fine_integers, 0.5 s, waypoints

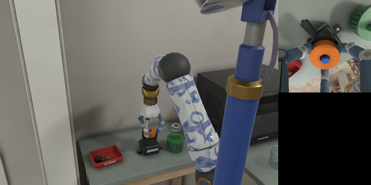R 503 -130 967, 0 0 -100, -100 -8 0, 53, tips 0 -34 146, 30 18 146, -30 18 146. Base. Camera -265 539 1622, 72 -57 -41, -62 -79 0
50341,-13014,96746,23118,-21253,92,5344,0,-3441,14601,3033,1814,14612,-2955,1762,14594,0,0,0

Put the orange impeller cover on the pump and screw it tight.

50320,-13009,96656,22114,-22331,81,6344,0,-4000,14613,3390,1975,14619,-3406,2027,14603,-8,-8,-1
